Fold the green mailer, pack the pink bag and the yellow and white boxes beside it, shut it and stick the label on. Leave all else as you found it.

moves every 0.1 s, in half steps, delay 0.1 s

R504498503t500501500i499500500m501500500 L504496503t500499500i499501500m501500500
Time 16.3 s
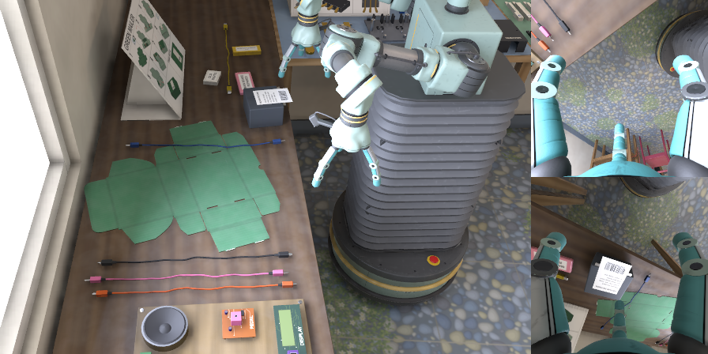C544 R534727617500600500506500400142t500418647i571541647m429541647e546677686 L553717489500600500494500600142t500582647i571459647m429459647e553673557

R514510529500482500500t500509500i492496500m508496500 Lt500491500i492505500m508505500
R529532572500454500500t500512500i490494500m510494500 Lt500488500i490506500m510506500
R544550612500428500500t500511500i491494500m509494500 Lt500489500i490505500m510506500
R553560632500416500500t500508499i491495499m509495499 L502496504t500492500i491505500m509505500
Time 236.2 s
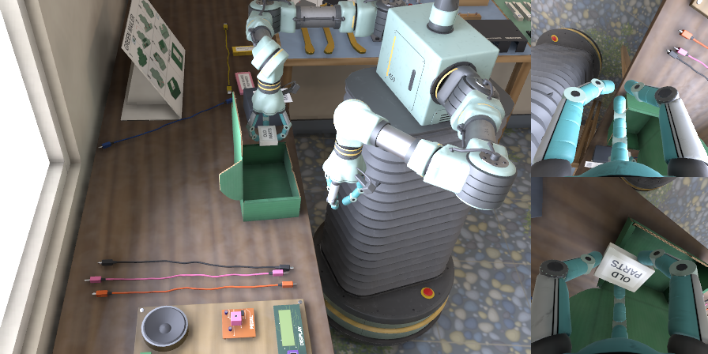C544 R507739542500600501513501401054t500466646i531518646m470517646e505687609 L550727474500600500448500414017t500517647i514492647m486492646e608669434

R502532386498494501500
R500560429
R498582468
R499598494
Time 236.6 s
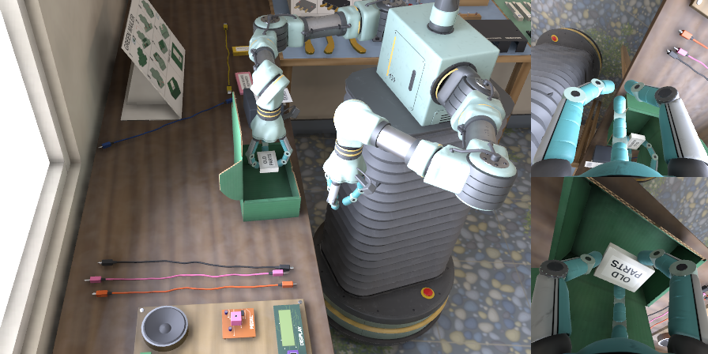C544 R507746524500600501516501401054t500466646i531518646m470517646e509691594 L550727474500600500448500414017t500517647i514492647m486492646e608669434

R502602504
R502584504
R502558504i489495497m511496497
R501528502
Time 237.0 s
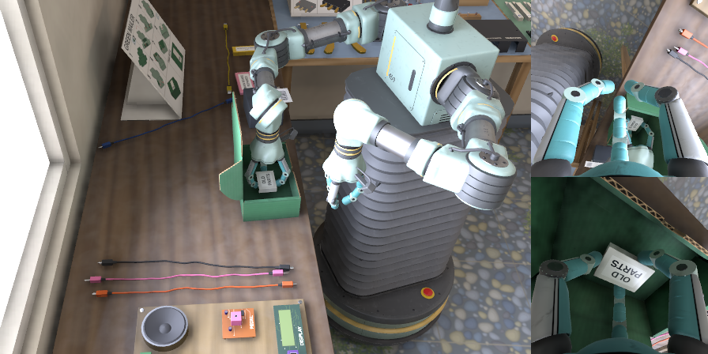C544 R507762523500600500516500401054t500466646i531518646m470517646e510702594 L550727474500600500448500415017t500517647i514492647m486492646e608669434

hold
hold
R502498504
hold
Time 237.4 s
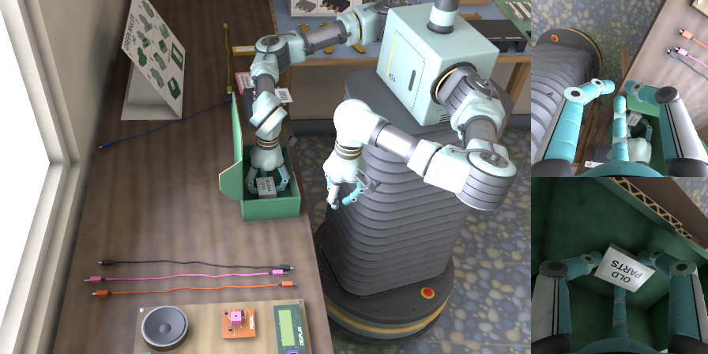C544 R507765523500600500516500401054t500466646i531518646m470518646e510703594 L550727474500600500448500414017t500517647i514492647m486492646e608669434

hold
hold
hold
R502496504
R501496506
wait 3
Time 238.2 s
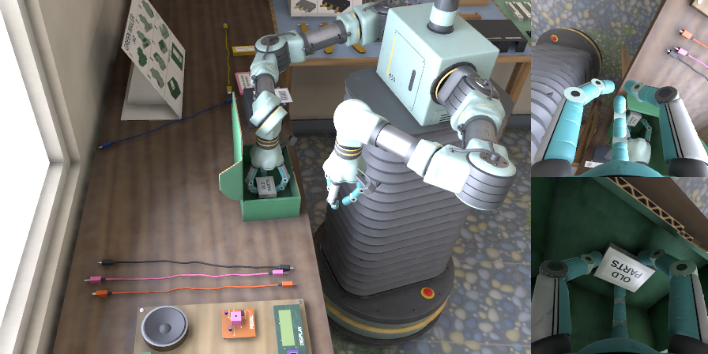C544 R507765524500600500516500401054t500466646i531518646m470518646e510703594 L550727474500600500448500414017t500517647i514492647m486492646e608669434

R501498502
Ri488496496
Rt500504499i494498499m505498499
Rt500499500i500499500m501500500
Rt500498500i501500500m499501500
Rt500497500i502501500m498501500
Rt500496500i503502500m497502500
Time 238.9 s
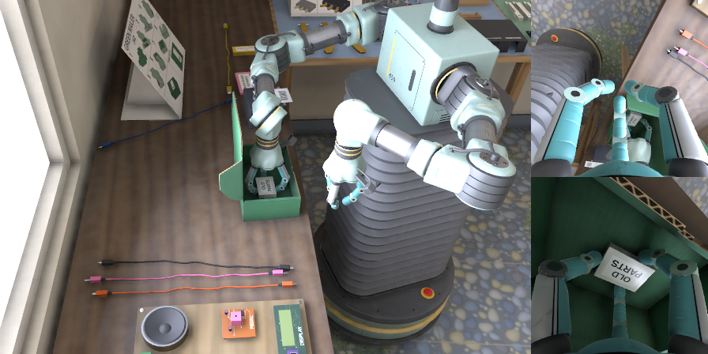C544 R507765524500600500516500401058t500464646i533519647m468519647e510703594 L550727474500600500448500414017t500517647i514492647m486492646e608669434

Rt500494500i505503500m495503500
Rt500495500i504502500
hold
Rt500498500
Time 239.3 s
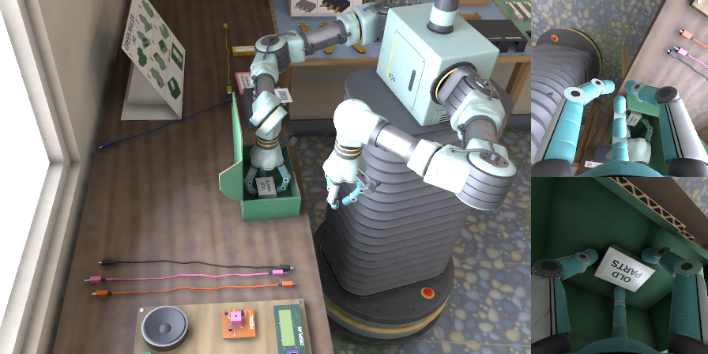C544 R507765524500600500516500401069t500458646i537521646m464522647e510703594 L550727474500600500448500414017t500517647i514492647m486492646e608669434

Rm499500500
R502484504
R502462504
R501430502
R501398502
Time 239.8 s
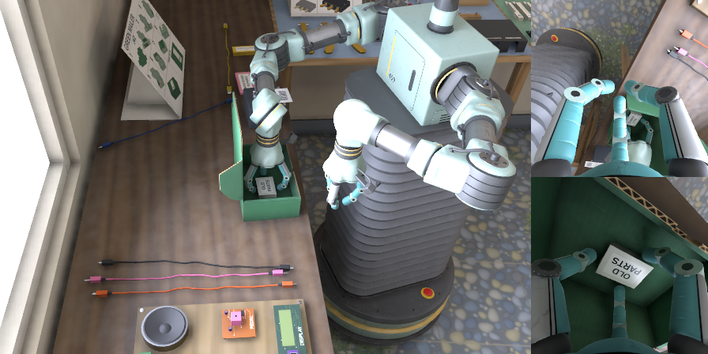C544 R507760524500600500516500401069t500457646i537521646m463521647e510700594 L550727474500600500448500414017t500517647i514492647m486492646e608669434

R510378513500496500500
R524370533500492500500
R524394566500486500500
R508434607500476500500
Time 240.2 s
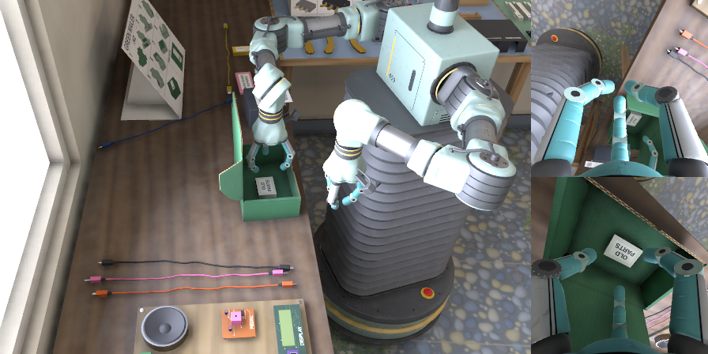C544 R510740528500600500520500402069t500457646i537521646m463521647e507686599 L550727474500600500448500414017t500517647i514492647m486492646e608669434

R490474639500468500500
R478496656500464500500 L500498504
R475502659502462499500
R476502657502462499500
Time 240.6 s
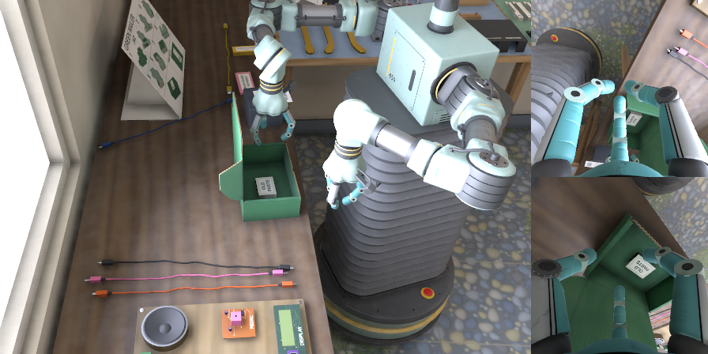C544 R507737552499600499538500408069t500457646i537521646m463521647e504683623 L550727474500600500448500414017t500517647i514492647m486492646e608669434

R478502656502462499500
R476502657500462500500
R475502659500462500500
R475502659500462500500
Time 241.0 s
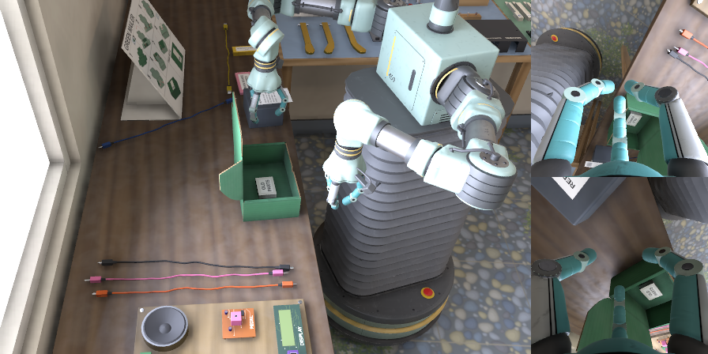C544 R503738578499600499558500419069t500457646i537521646m463521647e508682649 L550727474500600500448500414017t500517647i514492647m486492646e608669434

R477502659502462499500
R476504657502462499500
R475502655502462499500
R475502655500462500500
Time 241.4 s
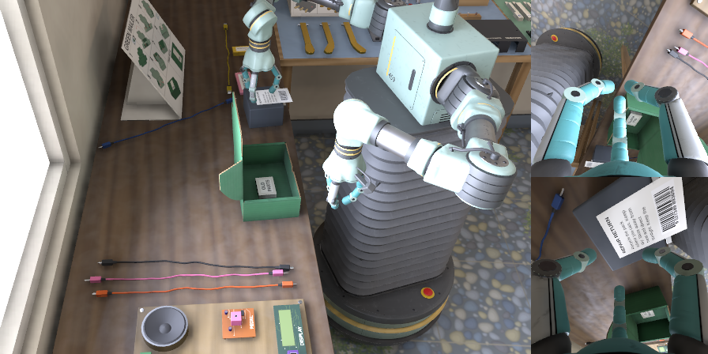C544 R499739605500600500575500434069t500457646i537521646m463521647e519681673 L550727474500600500448500414017t500517647i514492647m486492646e608669434

R476502657500462500500
R476502657500462500500
R476502657502460499500
R475502655503460501500
